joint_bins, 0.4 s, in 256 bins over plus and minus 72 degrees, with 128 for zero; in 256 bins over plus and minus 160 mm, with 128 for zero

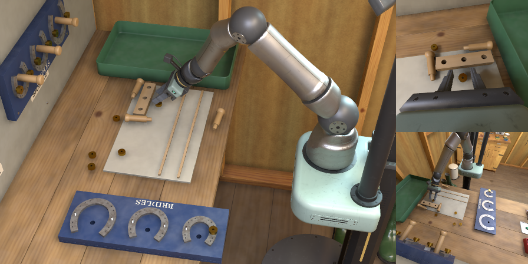R joints -1 42 -30 114 123 33 53, 627 -190 55, 70 -4 -71, -5 -100 0, 41. Torso joints 522. Base. Camera 193 1322 1373, 14 -71 -69, -98 -19 0

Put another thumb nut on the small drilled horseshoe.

128 130 128 128 131 129 126 96 128 128 128 128
